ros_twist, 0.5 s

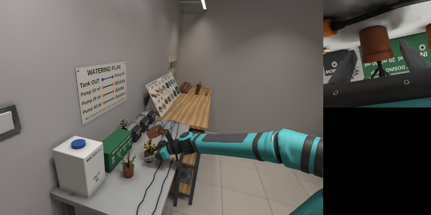R 453 -340 889, 81 -27 -53, 31 95 0, 76. Camera 435 368 1420, -4 -93 -35, -100 2 6

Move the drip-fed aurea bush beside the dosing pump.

twist: {linear: {x: 0.002, y: 0.000, z: 0.003}, angular: {x: 0.00, y: 0.00, z: 0.00}}
gripper: {position: 0.038}
